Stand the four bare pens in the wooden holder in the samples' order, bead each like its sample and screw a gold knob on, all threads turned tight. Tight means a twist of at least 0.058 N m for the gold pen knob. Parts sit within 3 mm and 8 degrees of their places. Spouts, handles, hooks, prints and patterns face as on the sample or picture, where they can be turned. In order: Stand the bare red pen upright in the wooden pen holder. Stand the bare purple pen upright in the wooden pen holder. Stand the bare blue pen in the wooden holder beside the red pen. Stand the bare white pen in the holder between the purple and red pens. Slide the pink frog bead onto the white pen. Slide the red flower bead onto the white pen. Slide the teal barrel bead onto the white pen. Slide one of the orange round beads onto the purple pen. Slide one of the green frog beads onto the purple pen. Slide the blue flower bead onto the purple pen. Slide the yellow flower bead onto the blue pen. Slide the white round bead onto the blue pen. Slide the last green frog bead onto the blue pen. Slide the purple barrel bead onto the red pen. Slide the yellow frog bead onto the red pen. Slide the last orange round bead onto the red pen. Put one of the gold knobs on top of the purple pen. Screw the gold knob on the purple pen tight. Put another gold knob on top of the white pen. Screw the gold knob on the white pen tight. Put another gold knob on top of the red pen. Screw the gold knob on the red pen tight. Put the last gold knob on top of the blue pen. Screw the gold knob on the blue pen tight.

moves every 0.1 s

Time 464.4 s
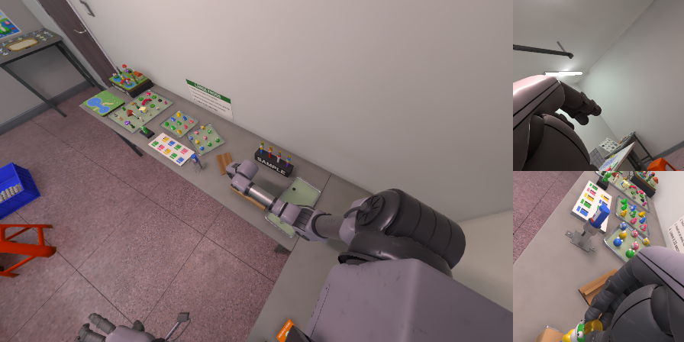C560 R470704354499600500431499573006t512536624i521557625m505557625r489540558l473538554e546651281 L405649216423561520558579481096t515512623i526395624m505394625r484394622l460398603e512648140

R500500500500519499500
R500500499500518500500t509525490i499486495m500489495r500501498l500501498
R500500500500515500500t509526490m500488494r500501499
R500500500500512500500t509524491i499487495m500489494r500501499l500501499
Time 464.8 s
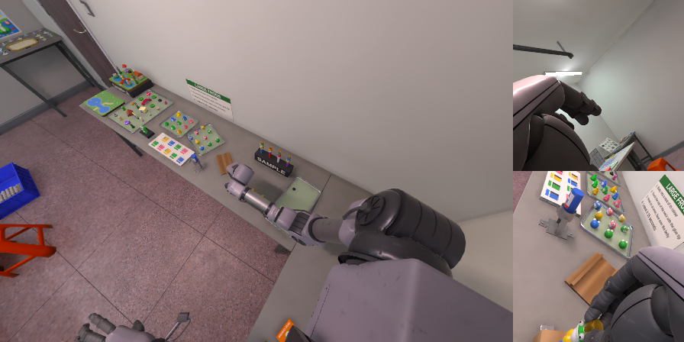C560 R470704354499600500451500587006t513535624i521556626m505557625r488542556l473539552e542651277 L405649216423561520558579481096t515512623i526395624m505394625r484394622l460398603e512648140

Rr500502499
R501500500500502499500t508528488i499486494m500487493l500501499
Rt508531486i499485494m500486493
R500499500t508532485i499484493m500485492
Rt506525490i499488495m500489494
Rt502508497i500496498m500496498
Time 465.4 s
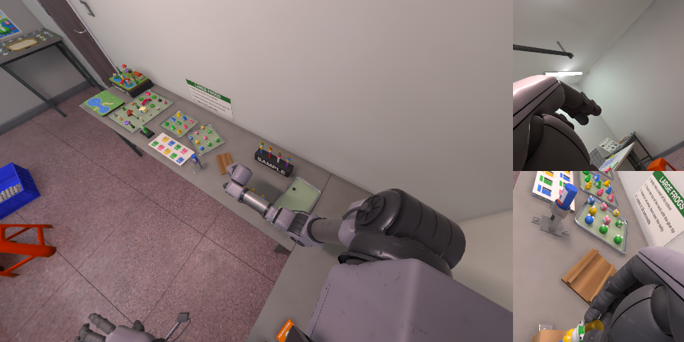C560 R470705354500600500453500589006t513536624i521556625m505557625r488543555l472540551e540651276 L405649216423561520558579481096t515512623i526395624m505394625r484394622l460398603e512648140

R500500500t500499500i500501500m500501500
hold
Rt501500500i500501500
Rt501500500i500501500m500501500
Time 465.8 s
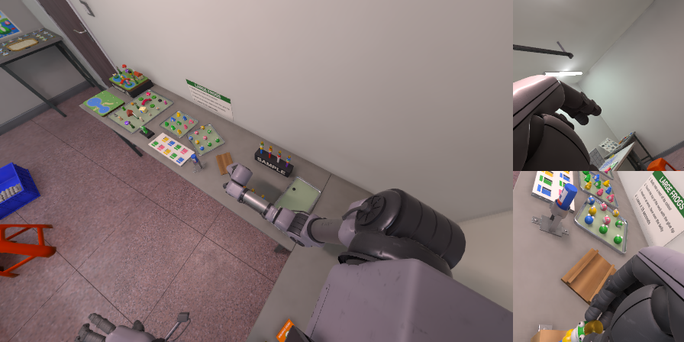C560 R470704354500600500454500589010t512533624i521558626m505559625r488543555l472540551e540651276 L405649216423561520558579481096t515512623i526395624m505394625r484394622l460398603e512648140

Rt501498500i500503500m500503500
Rt501494500i501507500m500507500r500499503l500499503
Rt502494500i501509500m500507500r500499505l500499504
Rt501496500i501505500m500504500r500499505l500499504
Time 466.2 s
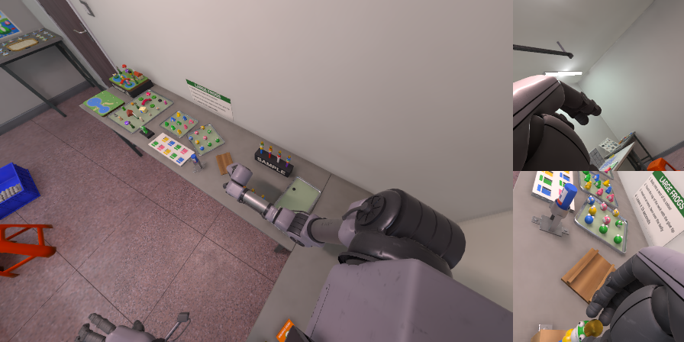C560 R470705354500600500454500589021t514528625i522565625m505565625r488542558l473539553e540651276 L405649216423561520558579481096t515512623i526395624m505394625r484394622l460398603e512648140

Rt501499500r500499505l500499505
Ri500499500r500499505l500499504
Rr500499504l500499504
Rr500499503
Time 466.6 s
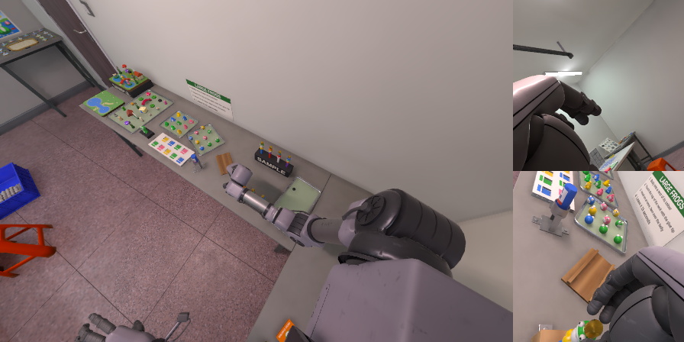C560 R470705354500600500454500589024t515527625i522566626m505566625r489541564l473538558e540651276 L405649216423561520558579481096t515512623i526395624m505394625r484394622l460398603e512648140

hold
hold
R500497500
R500492500
R499485498
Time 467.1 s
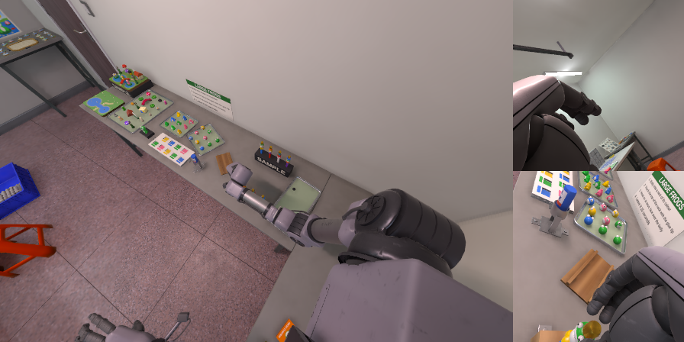C560 R470703354500600500454500589024t515527625i522566626m505566625r489540566l473538559e540651276 L405649216423561520558579481096t515512623i526395624m505394625r484394622l460398603e512648140

R497479496
R494473491
R492468488
R490467486
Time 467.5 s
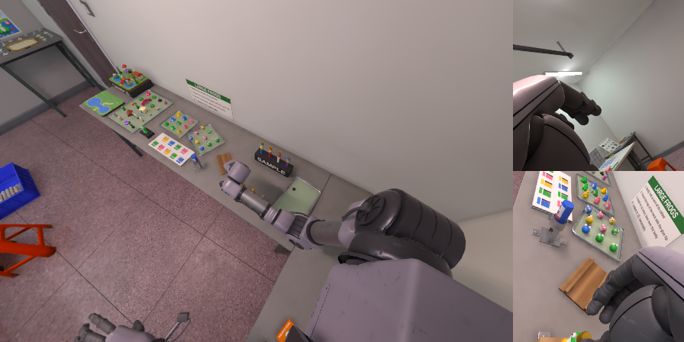C560 R468692351500600500454500589024t515527625i522566626m505566625r489540566l473538559e539651274 L405649216423561520558579481096t515512623i526395624m505394625r484394622l460398603e512648140

R490471486
R492478489
R495486493
R498493497
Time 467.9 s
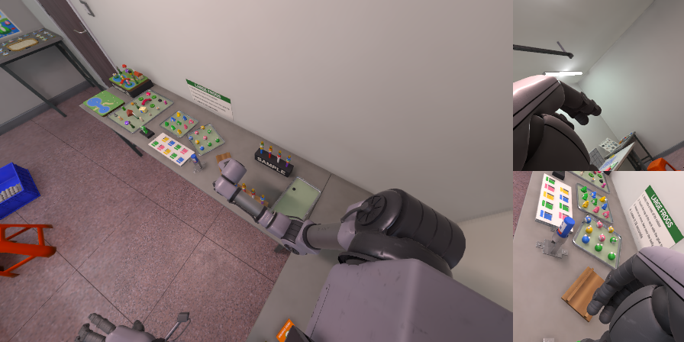C560 R465683346500600500454500589024t515527625i522566626m505566625r489540566l473538559e534651270 L405649216423561520558579481096t515512623i526395624m505394625r484394622l460398603e512648140

hold
R500500500
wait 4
R499500500
hold
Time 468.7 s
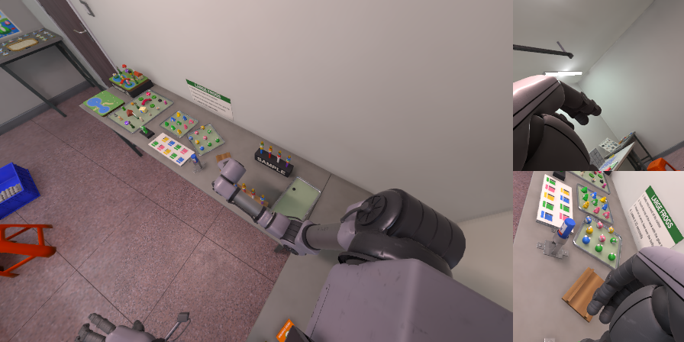C560 R464682346500600500454500589024t515527625i522566626m505566625r489540566l473538559e534651270 L405649216423561520558579481096t515512623i526395624m505394625r484394622l460398603e512648140

hold
hold
hold
hold
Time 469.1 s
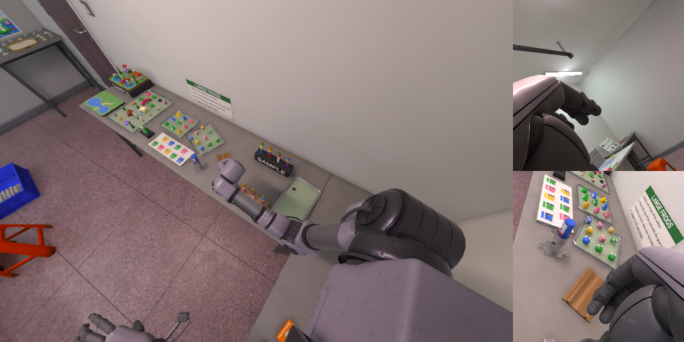C560 R464682346500600500454500589024t515527625i522566626m505566625r489540566l473538559e534651270 L405649216423561520558579481096t515512623i526395624m505394625r484394622l460398603e512648140

hold
hold
hold
hold
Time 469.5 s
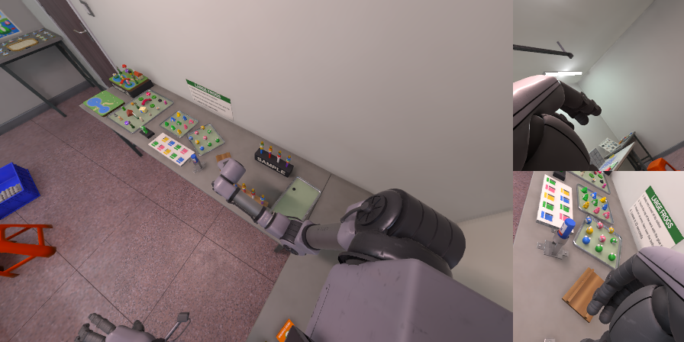C560 R464682346500600500454500589024t515527625i522566626m505566625r489540566l473538559e534651270 L405649216423561520558579481096t515512623i526395624m505394625r484394622l460398603e512648140

done
